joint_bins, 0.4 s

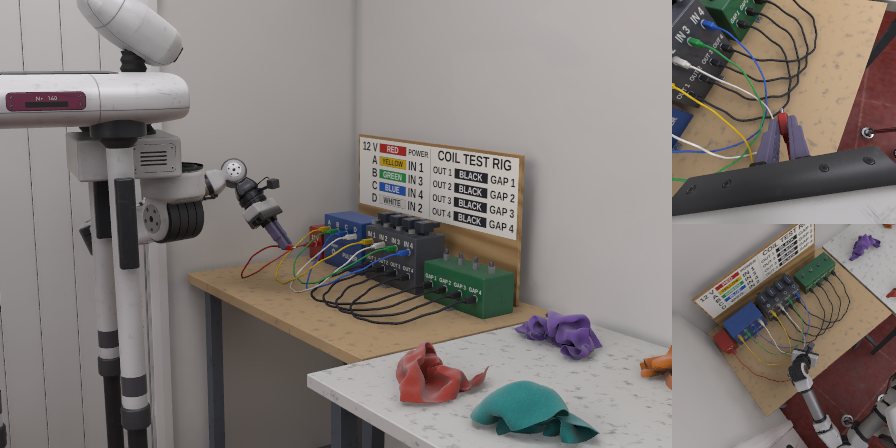R joints -113 73 74 120 72 81 37, 576 247 141, 46 -45 -77, -69 -72 1, 13. Torso joints 618. Base. Camera -157 -1826 617, 38 90 -19, 92 -39 0

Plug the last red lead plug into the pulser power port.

140 139 126 99 152 107 90 0 128 128 128 128
